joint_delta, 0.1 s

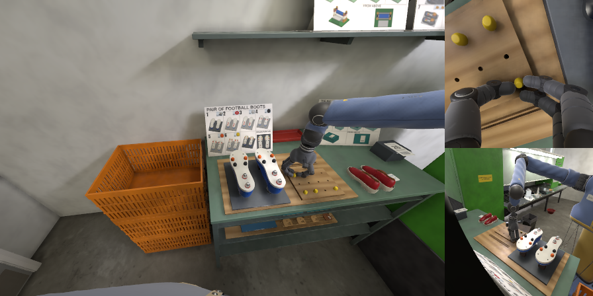R joints 108 29 -120 104 -65 10 72, 756 -135 26, 0 1 -100, -2 100 1, 9, tips 0 -18 159, 15 16 160, -15 12 160. Torso joints 662. Base. Camera 136 27 638, 72 29 -64, 37 -93 0

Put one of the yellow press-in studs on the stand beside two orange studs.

R500500500500500499500499t500499500i500500499m500495500
